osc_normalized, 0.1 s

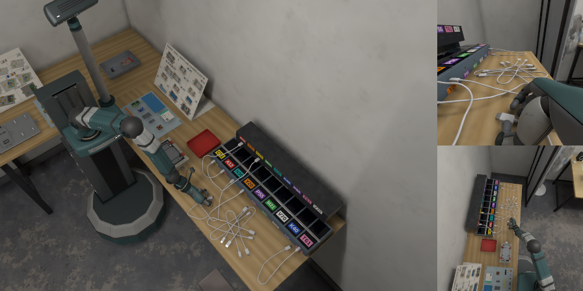R 647 315 9, 19 64 -74, 96 -28 0, 13, tips 17 27 106, 17 67 107, 6 43 74. Base. Camera 1367 -139 1703, -46 34 -82, 63 78 -3

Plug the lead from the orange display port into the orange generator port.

[-0.002, 0.002, -0.022, 0.000, 0.000, 0.000, 0.71, 0.000, 0.000, 0.000, 0.000, 0.000, 0.000, 0.000, 0.000, 0.000, 0.000, 0.000, 0.000]
